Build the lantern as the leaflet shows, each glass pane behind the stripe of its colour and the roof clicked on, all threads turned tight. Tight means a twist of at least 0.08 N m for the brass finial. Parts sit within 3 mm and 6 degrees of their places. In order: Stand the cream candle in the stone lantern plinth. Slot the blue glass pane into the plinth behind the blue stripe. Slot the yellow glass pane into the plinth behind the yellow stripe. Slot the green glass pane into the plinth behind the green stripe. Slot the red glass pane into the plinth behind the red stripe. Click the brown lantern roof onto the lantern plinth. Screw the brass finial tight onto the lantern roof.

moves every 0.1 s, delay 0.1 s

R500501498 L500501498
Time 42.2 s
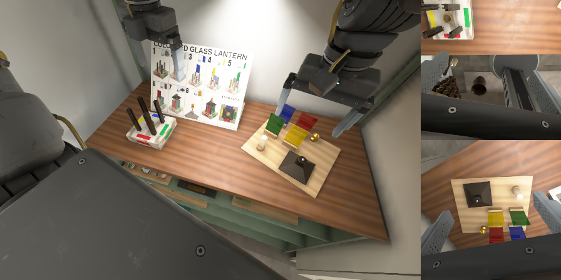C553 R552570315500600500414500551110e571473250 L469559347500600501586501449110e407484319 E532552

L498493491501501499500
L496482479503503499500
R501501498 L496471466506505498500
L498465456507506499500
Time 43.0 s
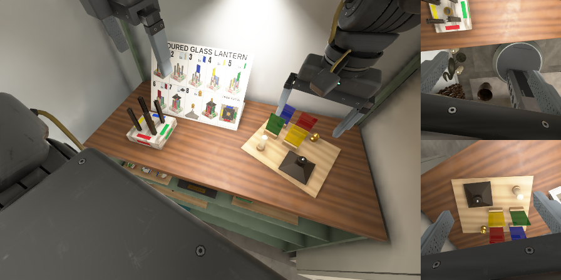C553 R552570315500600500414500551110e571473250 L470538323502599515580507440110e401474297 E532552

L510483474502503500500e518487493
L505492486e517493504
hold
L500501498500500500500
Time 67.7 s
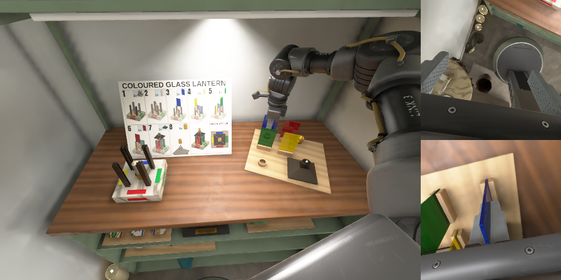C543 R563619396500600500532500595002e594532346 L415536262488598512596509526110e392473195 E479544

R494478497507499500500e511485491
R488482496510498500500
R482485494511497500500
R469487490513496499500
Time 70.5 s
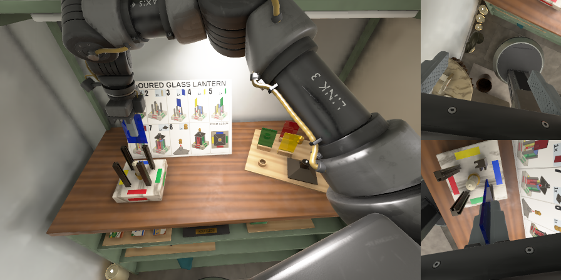C543 R441585344492600500493499600002e507509323 L415537262488598512596509526110e393474196 E479544

R494500500499500501500
hold
hold
hold
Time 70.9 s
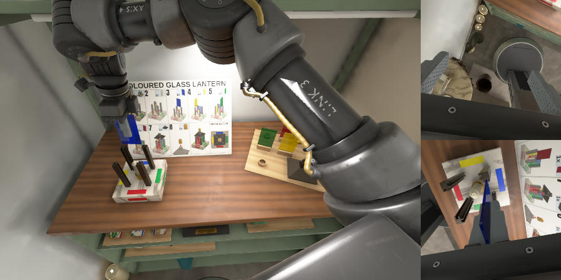C543 R439585344491600499493500600002e505509323 L415536262488598512596509526110e392474195 E479544

R501503499500500499500
R502507498
R503508499
R503506500
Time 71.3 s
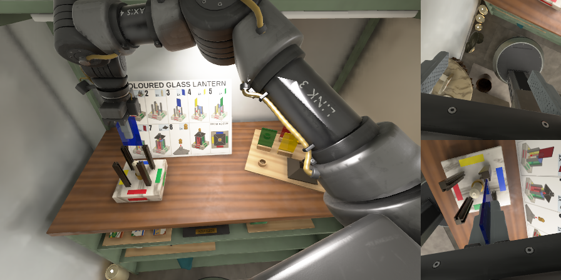C543 R440587343492600499493500600002e505510323 L415537262488598512596509526110e392474196 E479544

R502506500500500498500
R500506500501500497500
R499505500501500497500
R500502500
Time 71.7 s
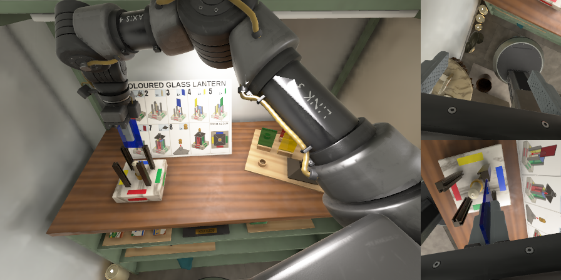C543 R440589343495600500493500600002e503512323 L415537262488598512596509526110e392474196 E479544

hold
hold
hold
R500511500500500497500
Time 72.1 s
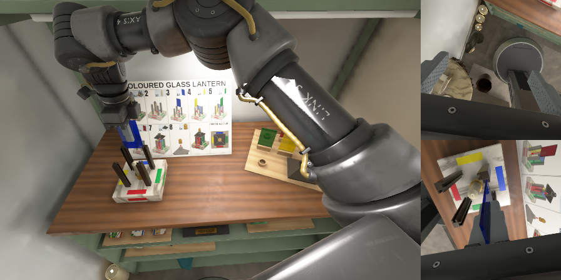C543 R439589343495600500493500600002e503512322 L415536262488598512596509526110e392474195 E479544

R499524500500500494500
R499538499
R500545500
R501545500
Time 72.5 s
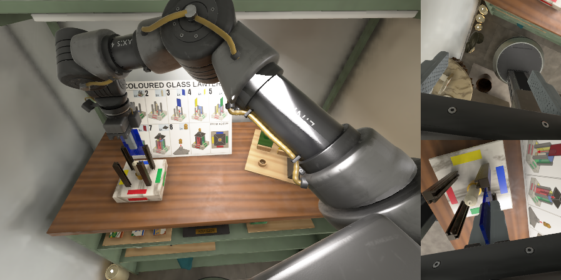C543 R439603343500600500493500600002e498520323 L415537262488598512596509526110e393474196 E479544

R501540500
R500528500
R500519499
R500508500
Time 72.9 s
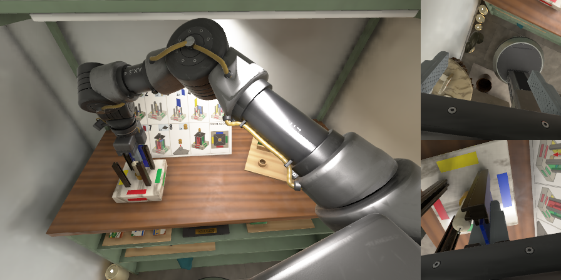C543 R439615343500600500493500600002e497528326 L415537262488598512596509526110e392474195 E479544

hold
hold
hold
R501502500500500500515
hold
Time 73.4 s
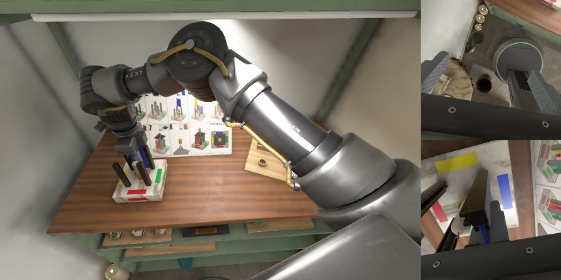C543 R439616343500600500493500600005e497528326 L415537262488598512596509526110e392474196 E479544

hold
hold
R500497500
R500483499
